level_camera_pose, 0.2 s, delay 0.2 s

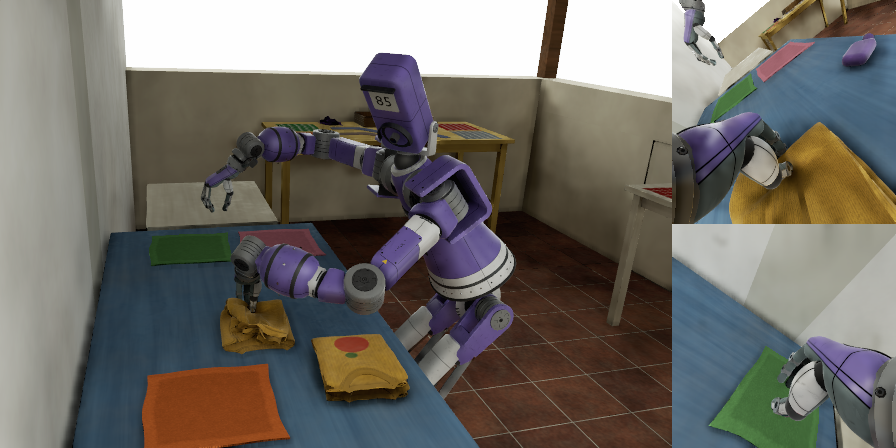R -348 592 1837, 0 100 0, -96 0 -26, 24, tips 15 28 124, 21 66 126, 4 66 125, -13 67 122. L -189 743 1439, 0 100 -2, 21 -2 -98, 0, tips 17 -44 121, 21 -59 125, 5 -59 125, -13 -54 122. Base. Camera 1560, 1 32 95, 100 -5 0
R413648709500600500404500474024t500500500i500500500m500500500r500500500 L453686610500600498521498402000t500500500i500500500m500500500r500500500 B500500500

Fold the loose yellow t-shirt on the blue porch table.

Ri500500499 L454675607500600499523499403000t501483492i499516494m500508497
